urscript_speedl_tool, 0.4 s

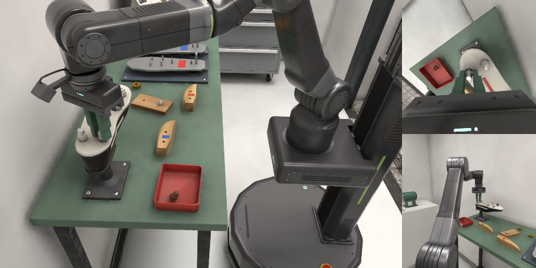R -198 424 494, 0 100 0, -88 0 48, 16. Base. Camera 595, 1 65 76, 100 -2 0

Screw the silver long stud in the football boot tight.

speedl(in_tool([0.000, 0.001, 0.000, 0.00, 0.00, 0.57]), a=5)
rq_move(193)
set_base([0.000, 0.000, 0.000])
